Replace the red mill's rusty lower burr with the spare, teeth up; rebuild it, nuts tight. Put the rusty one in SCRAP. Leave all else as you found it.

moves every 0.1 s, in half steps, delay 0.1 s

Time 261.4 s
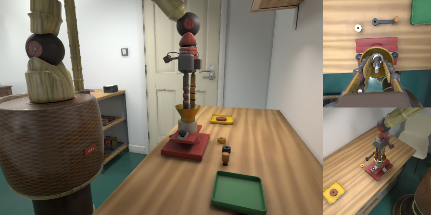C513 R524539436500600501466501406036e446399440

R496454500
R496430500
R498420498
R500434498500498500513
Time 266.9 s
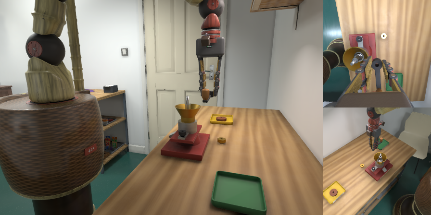C513 R538523432501600500594499465028e447397439

R413470530
R436498521
R458512513
R480524506
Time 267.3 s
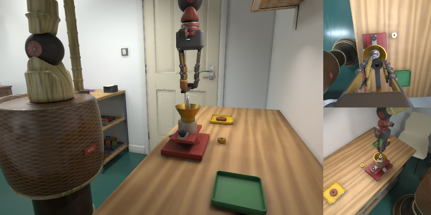C513 R524521437501600500593499464028e437392441

R492524502
R494516500
hold
hold
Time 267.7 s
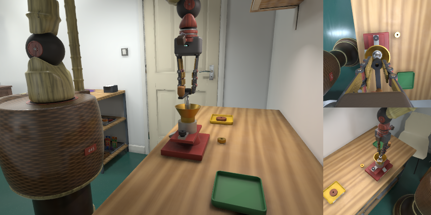C513 R524525437500600500593500464028e438393441

hold
hold
R500500498
R500504498
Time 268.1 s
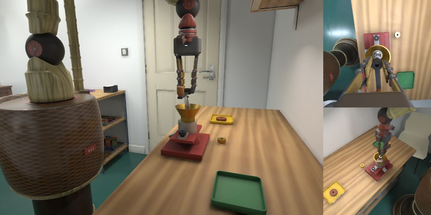C513 R524524437500600500593500464028e438393441

R500510498
R498516498
R496528498
R498536498
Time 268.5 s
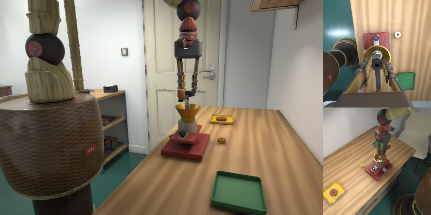C513 R524528437500600500593500464028e441395441

R498534500
R498522500500502500517
R498510498
R498502498500500498500
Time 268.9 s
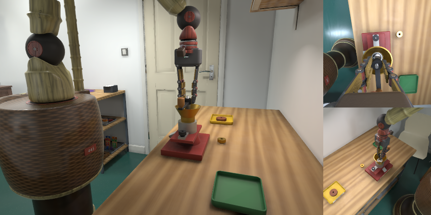C513 R524534437500600500593500463028e444397441

hold
hold
hold
hold
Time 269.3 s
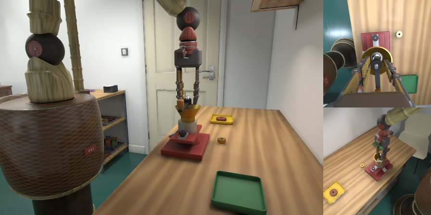C513 R524535437501600500593499463045e444397440

hold
hold
hold
R496476500
R496454500
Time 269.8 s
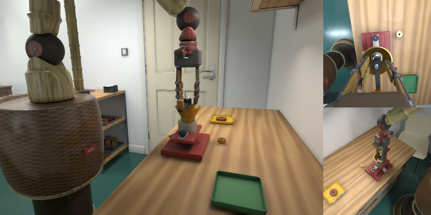C513 R524534437501600500593499463045e443396441

R498438500
R498440500500502500504
R516456502500514500500
R538478507500530502500
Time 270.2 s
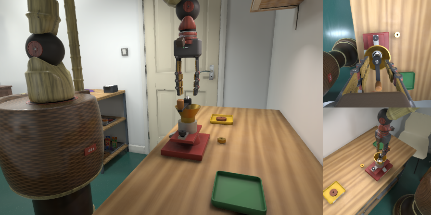C513 R524523437501600500593499462045e438393441

R568512516500552502500
R594536522500572500500
R603560526500586500500
R599576524500590498500
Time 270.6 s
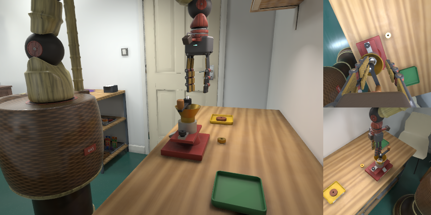C513 R539527440500600500571500429049e454402442

R584596522500592498500
R570606518500594496500
R550614513500590496500
R534612509500584496500
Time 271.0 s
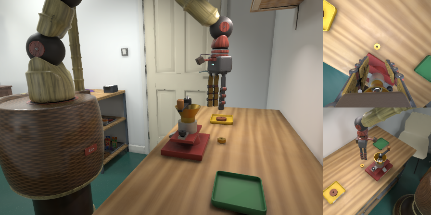C513 R557547445499600500514500401049e472419444

R518596504500570496500
R508572500500552496500
R500542498500532498500
R496520498500516498500
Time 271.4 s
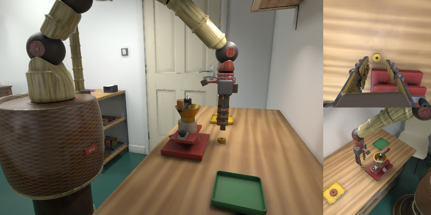C513 R561566446500600500470500405049e479429445

hold
hold
R498496500
hold
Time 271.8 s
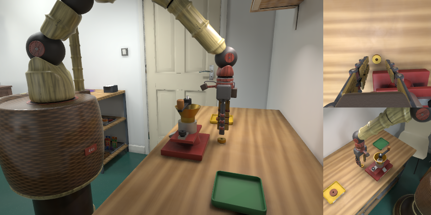C513 R561567446500600500466500406049e479430445

hold
R498518500
R496538500
R496550502
R498542502500500498471
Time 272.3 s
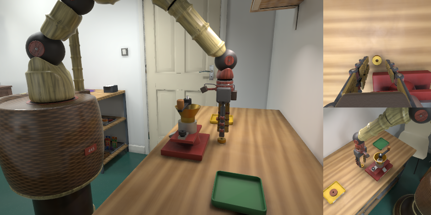C513 R560573446500600500466500406049e482434445

R498526500
R496510498
hold
hold
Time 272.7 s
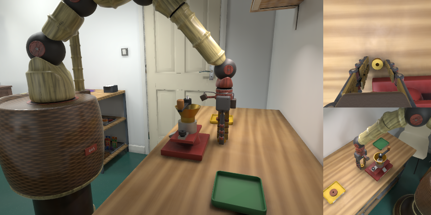C513 R561578446501600500466500406045e483436445

hold
hold
hold
hold
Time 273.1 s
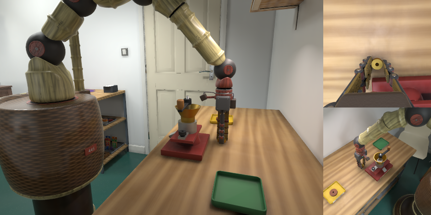C513 R561578446501600500466500406031e483437445

hold
R498478500500480500500
R496458500500456500500
R494430498500426500500
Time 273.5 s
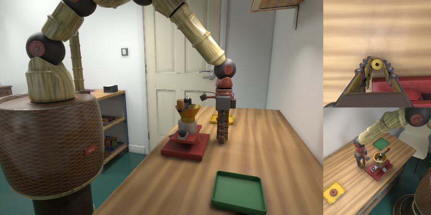C513 R561576446501600500474500403030e482434445

R488414496500406500500
R484404496500394500500
R480404496500392502500
R474408493500390502500
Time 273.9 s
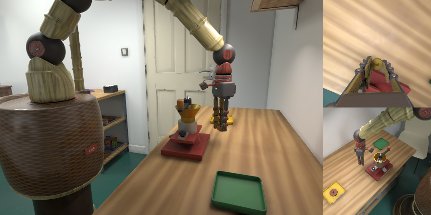C513 R558560446501600500539499408030e474422444

R470410491500390502500
R464412489500392500500
R458414489500392500500
R450416487500390500500
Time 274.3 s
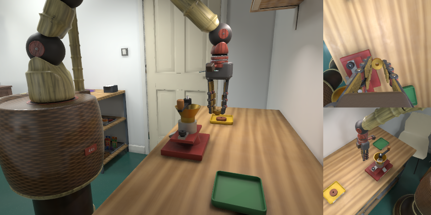C513 R553543444501600500592499460030e464410443

R444422487498390502500
R438428485498392502500
R434434483500392502500
R428440480500390502500
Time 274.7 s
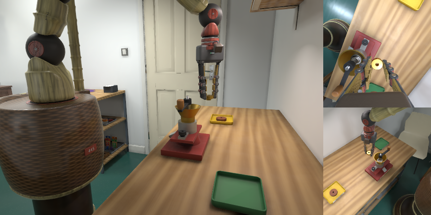C513 R542528442501600500594499534030e450399442

R422452478500392502500
R424472480500402500500
R434492483500416500500
R458512489500442502500
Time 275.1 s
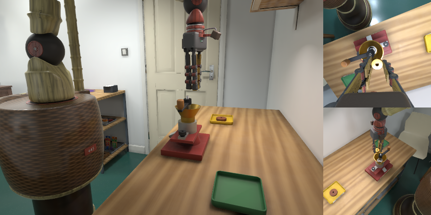C513 R527520438501600501548499588030e437392441

R482522494498466502500
R494518498500484502500
R498504500500494500500
hold
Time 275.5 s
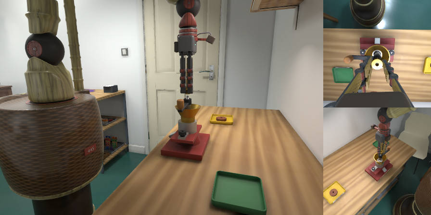C513 R524524437500600500527500596030e438393441

hold
hold
R496500500
R496504500
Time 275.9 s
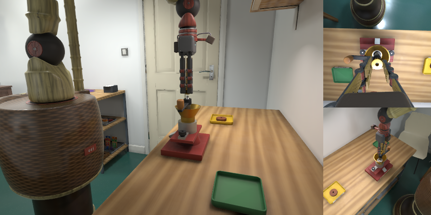C513 R523524437500600500527500596030e438393441

R496508498
R498510498
R498512498
R496512500
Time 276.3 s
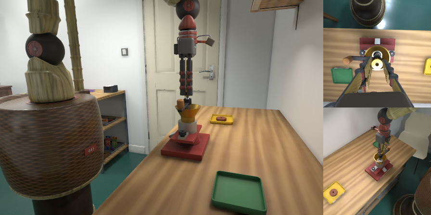C513 R523526437500600500527500596030e439394441

R496506500
hold
hold
R496500500500550500500
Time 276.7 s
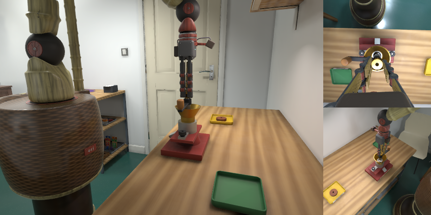C513 R523527437500600500529500596030e440394441

R496500500500600500500
R496500498500626500500
R496500498500628500500
R496500498500630500500
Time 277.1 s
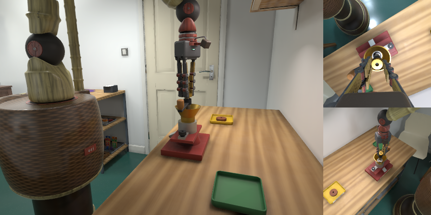C513 R524528437501600500586499551030e440394441

R496500498500630500500
R496500498500630500500
R496500498500630500500
R496500498500630500500
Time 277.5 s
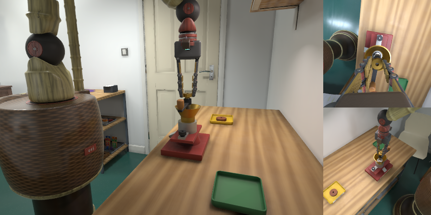C513 R524528437501600500593499464030e440394441

R496500498500630500500
R496500498500630500500
R496500498500630500500
R496500498500630500500
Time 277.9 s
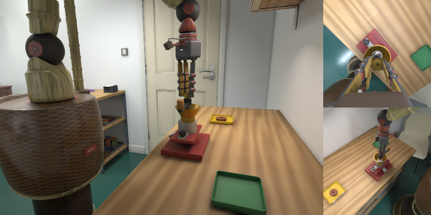C513 R524528437501600500530500405030e440394441

R494500498500630500500
R494500498500630500500
R494500498500630500500
R494500498500630500500
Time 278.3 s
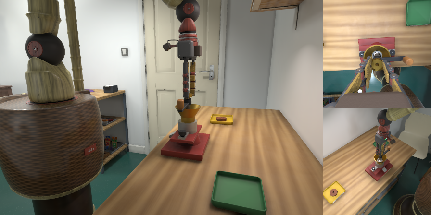C513 R524528437501600500445500417030e440394441

R494500500500630500500
R494500500500630500500
R494500500500630500500
R496500500500630500500
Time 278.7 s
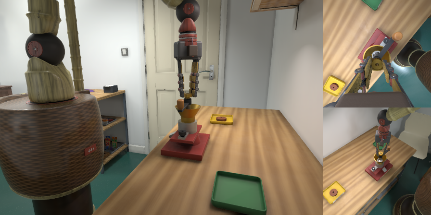C513 R524528437501600500400501503030e440394441

R496500500500630500500
R496500500500630500500
R496500500500630500500
R496500500500630500500
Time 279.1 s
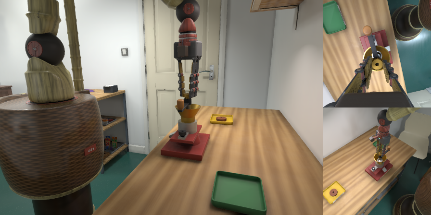C513 R523528437500600500431500572030e440394441

R496500500500622500500
R496500500500580500500
R496500500500534500500
hold
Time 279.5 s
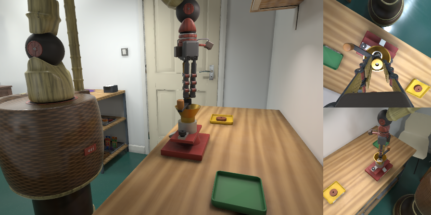C513 R523528437500600500482500598030e440394441

R496500500500502500500
hold
hold
R496500500500500500510
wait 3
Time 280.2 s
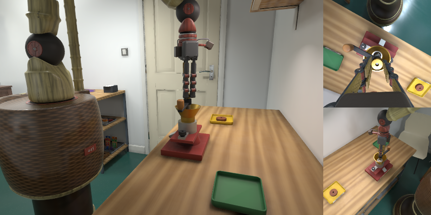C513 R523528437500600500482500598031e440394441

hold
R496494498
R496494498500474498500
R498496498500426500500
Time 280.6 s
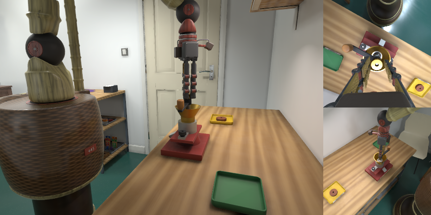C513 R523528437500600500481500598040e440394441

R498498498500388500500
R498498500500374500500
R496496500500372500500
R496496500500372500500
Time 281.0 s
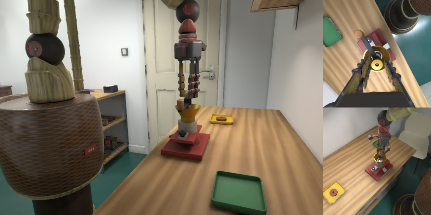C513 R523528437501600500413501549040e440394441

R496496498500372500500
R498496498500372500500
R498496498500372500500
R498496498500372500500
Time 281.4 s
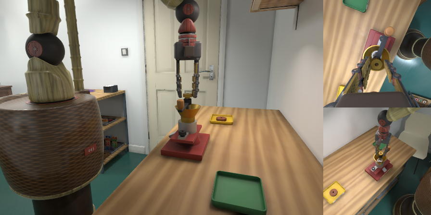C513 R523528437501600500404501473040e440394441

R496496498500372500500
R496496500500372500500
R498498500500372500500
R498498500500370500500
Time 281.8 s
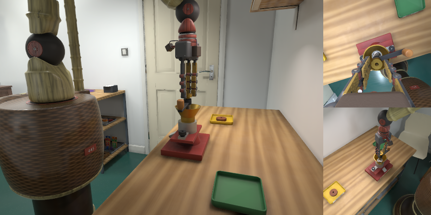C513 R523528437501600500461500408040e440394441

R498498498500370500500
R498496498500372500500
R496496498500372500500
R496496500500372500500
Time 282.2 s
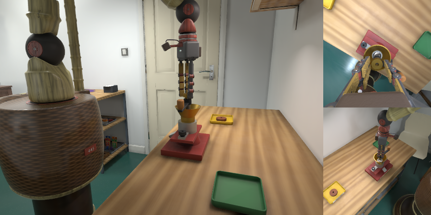C513 R523528436500600500548500412040e440394441

R496496500500372500500
R498496500500372498500
R498496500500398498480
R498496498500446500500
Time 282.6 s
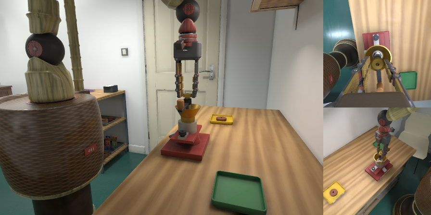C513 R523528437501600500598499481040e440394441

hold
hold
hold
hold
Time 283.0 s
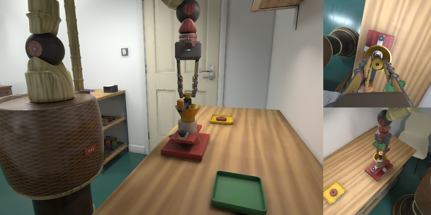C513 R524528436500600500600500495031e440394441

hold
hold
R494496500500526500500
R494498500500574500500
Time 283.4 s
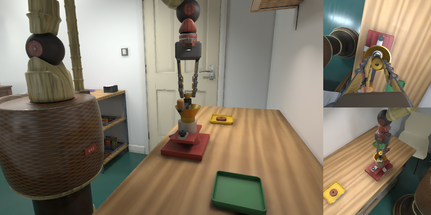C513 R524528436500600500600500494030e440394441

R494498500500612500500
R494498500500628500500
R496498500500630500500
R496498500500630500500
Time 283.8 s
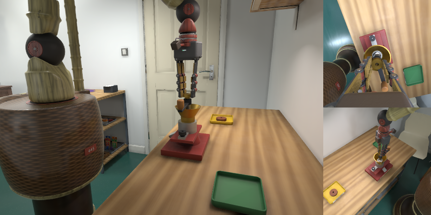C513 R524528436501600500560500420030e440394441

R496498500500630500500
R496498500500630500500
R496498500500628500500
R496498500500628500500
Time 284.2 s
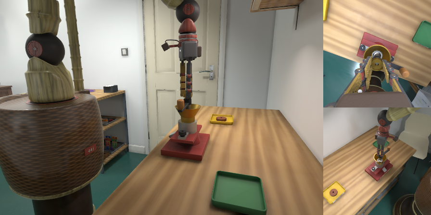C513 R523528436501600500485500401030e440394441

R496498500500628500500
R496498500500628500500
R496498500500628500500
R496498498500630500500
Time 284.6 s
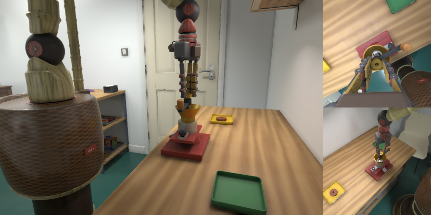C513 R523528437501600500414501449030e440394441

R496498498500630500500
R496498498500628500500
R496496498500628500500
R496496498500628500500
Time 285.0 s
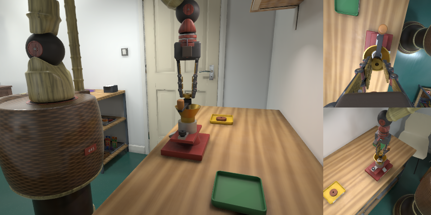C513 R524528437501600500411501546030e440394441

R496496498500628500500
R496496498500628500500
R496496498500602500510
R496496498500554500500
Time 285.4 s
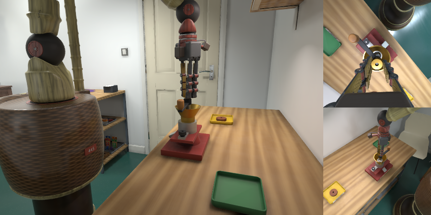C513 R524528437501600500469500595030e440394441

R494496498500516500500
hold
R498496498
hold
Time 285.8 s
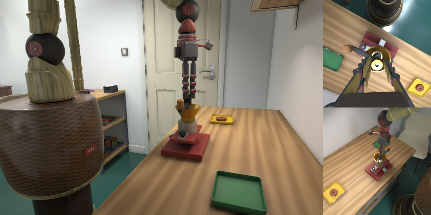C513 R523528436500600500482500598040e440394441

R500498500500474500500
R498496500500426500500
R498496500500388500500
R496496498500374498500
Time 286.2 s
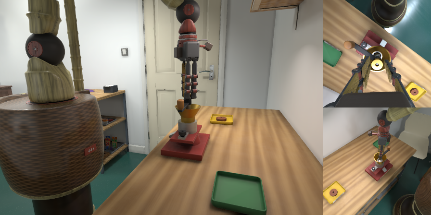C513 R523528437500600500452500588040e440394441

R496496498500372500500
R496496498500372500500
R498496500500372500500
R498498500500372500500
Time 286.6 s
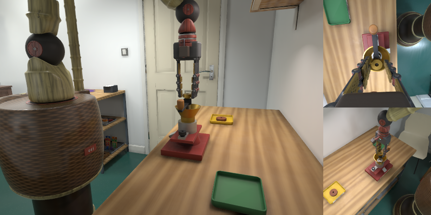C513 R523528437501600500402501518040e440394441

R498496500500370500500
R496496498500370500500
R496496498500372500500
R496498498500372500500
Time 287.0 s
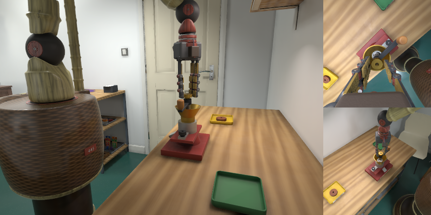C513 R523528437501600500433501426040e440394441

R498498500500372500500
R498496500500372500500
R498496500500372500500
R498496498500372500500
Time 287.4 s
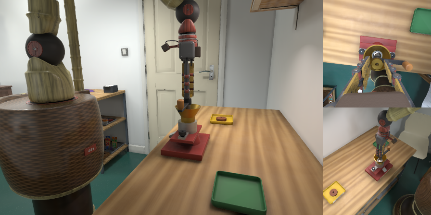C513 R523528437501600500505500400040e440394441

R496496498500372500500
R496496498500372500500
R498496500500372498500
R498496500500372498500
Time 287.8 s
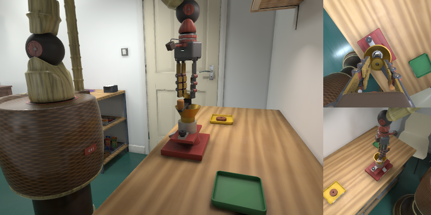C513 R523528436500600500581500441040e440394441

R498496500500398500480
R496498498500446500500
hold
hold
